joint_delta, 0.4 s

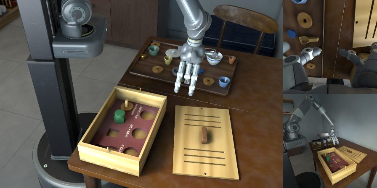R joints -12 37 -30 112 18 47 58, 551 -94 96, 0 4 -100, -30 -95 -3, 55, tips 0 -40 164, 30 124 157, 0 38 165, -30 125 157. Torso joints 731. Base. Camera 357 -1231 936, -1 77 -64, 100 2 1

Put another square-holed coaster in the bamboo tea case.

R431600485354504564647501t500500500i500500500m500501501r500500500 B500500500
